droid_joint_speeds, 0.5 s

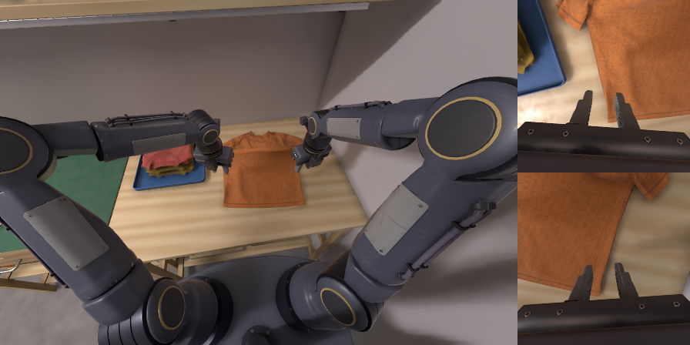R joints -28 20 -28 111 -12 44 -6, 439 -214 903, 14 4 -99, 25 -97 0, 32. L joints 8 37 42 103 -51 61 40, 461 76 903, 14 -5 -99, -29 -96 0, 32. Torso joints 447. Base. Head -7 54. Camera 45 -9 1451, 58 -7 -81, -12 -99 0

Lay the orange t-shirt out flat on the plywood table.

[-0.29, -0.01, -0.19, 0.53, -0.20, -0.44, 0.77, 0.71, -0.22, -0.01, -0.17, 0.46, -0.21, -0.29, 0.93, 0.71, 0.001, 0.000, 0.000, 0.000, 0.00, 0.00]
